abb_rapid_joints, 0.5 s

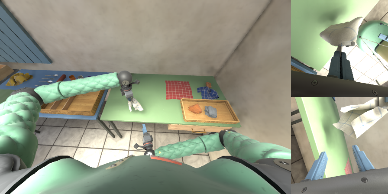R joints 28 34 -106 120 -63 -87 13, 414 14 903, 97 21 -14, 16 -5 99, 56. L joints 60 45 -79 126 67 -94 9, 575 124 1072, 0 0 -100, -93 -37 0, 2. Torso joints 916. Base. Head 0 52. Camera 136 1 1667, 61 0 -79, 0 -100 0
T_ROB_R: MoveAbsJ [28.5,33.6,-105.8,119.7,-63.2,-87.0,13.3], vmax, fine, tool0;
T_ROB_R: g_MoveTo 56.4;
T_ROB_L: MoveAbsJ [59.9,45.4,-78.6,125.7,66.7,-93.6,8.9], vmax, fine, tool0;
T_ROB_L: g_MoveTo 2.1;
Set_torso [915.9];
Set_base [0.0,0.0,0.0];
Set_head [0.0,52.1];

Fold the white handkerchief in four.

T_ROB_R: MoveAbsJ [26.8,33.0,-103.2,119.4,-64.1,-84.3,29.7], vmax, fine, tool0;
T_ROB_R: g_MoveTo 53.4;
T_ROB_L: MoveAbsJ [59.9,45.4,-78.6,125.6,66.7,-93.6,8.9], vmax, fine, tool0;
T_ROB_L: g_MoveTo 0.0;
Set_base [-0.2,0.2,0.0];
Set_head [0.2,52.0];
